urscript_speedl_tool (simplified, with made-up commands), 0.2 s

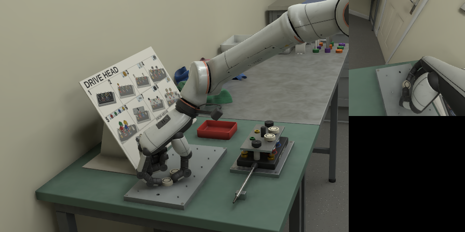R -74 585 1071, 0 100 1, -96 1 -27, 10, tips 24 43 154, 26 87 155, 9 62 99, -14 57 89, -30 57 80. Base. Camera 599, -3 35 94, 100 9 0

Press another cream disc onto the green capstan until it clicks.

speedl(in_tool([-0.004, -0.011, -0.085, 0.01, 0.00, -0.04]), a=5)
rq_move(255)
set_thumb([0.000, 0.000, 0.000])
set_index([0.000, 0.000, 0.000])
set_middle([0.000, 0.000, -0.010])
set_ring([0.000, 0.005, -0.011])
set_little([0.001, 0.002, -0.005])
set_base([0.000, 0.000, 0.00])
